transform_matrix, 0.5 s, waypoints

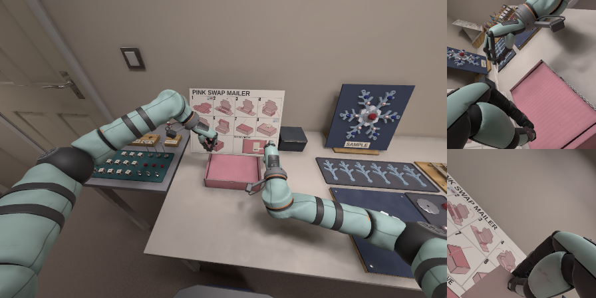R 579 -98 156, 87 0 -49, 49 0 87, 0, tips 11 34 104, 14 41 105, 3 42 105. L 569 109 147, 0 0 -100, -8 100 0, 0, tips 12 -34 104, 15 -43 105, 6 -37 58. Base. Camera 177 9 541, 71 8 -70, 10 -99 -2
right matrix: -0.003 0.493 0.870 0.579 1.000 -0.001 0.004 -0.098 0.003 0.870 -0.493 0.156; gripper: 0.000; thumb: 0.011 0.034 0.104; index: 0.014 0.041 0.105; middle: 0.003 0.042 0.105
left matrix: -0.996 -0.085 -0.001 0.569 -0.085 0.996 0.002 0.109 0.001 0.002 -1.000 0.147; gripper: 0.000; thumb: 0.012 -0.034 0.104; index: 0.015 -0.043 0.105; middle: 0.006 -0.037 0.058
base: 0.000 0.000 0.000

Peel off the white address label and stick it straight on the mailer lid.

right matrix: 0.005 0.487 0.874 0.542 1.000 -0.006 -0.003 -0.003 0.004 0.874 -0.487 0.137; thumb: 0.015 0.048 0.098; index: 0.016 0.032 0.101; middle: 0.003 0.038 0.102
left matrix: -0.996 -0.085 -0.001 0.569 -0.085 0.996 0.002 0.110 0.001 0.002 -1.000 0.147; thumb: 0.012 -0.037 0.103; index: 0.015 -0.040 0.104
